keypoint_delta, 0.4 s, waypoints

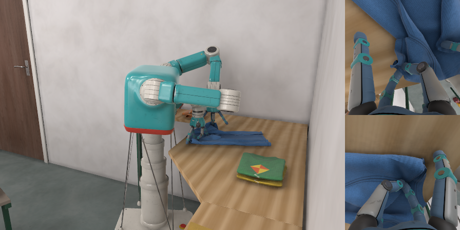R 135 550 1432, 1 100 0, -68 1 74, 0, tips 0 -2 121, 76 0 122, 0 5 122, -86 0 117. L 236 511 1582, 1 100 0, -2 0 -100, 0, tips 0 8 121, 84 0 118, 0 -6 119, -75 0 122. Base. Camera 564, 0 28 96, 100 0 0

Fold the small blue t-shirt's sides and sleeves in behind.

R500500499499500499499500499t500523480i500500500m500466469r500500500 L500500500t500478483i501500500m500527477r500500500 B500500500
